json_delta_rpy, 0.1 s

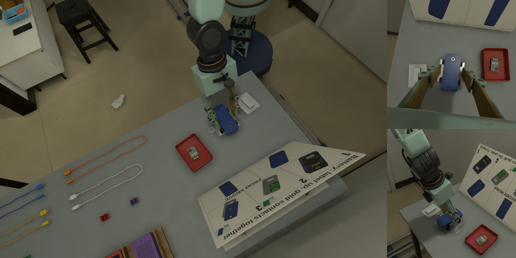R 861 71 825, 22 21 -95, 69 -72 0, 72. Base. Camera 1228 150 1569, -35 -22 -91, -28 95 -13

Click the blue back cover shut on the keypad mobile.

{"arm": {"position": {"x": -1.8, "y": -1.8, "z": 7.0}}}
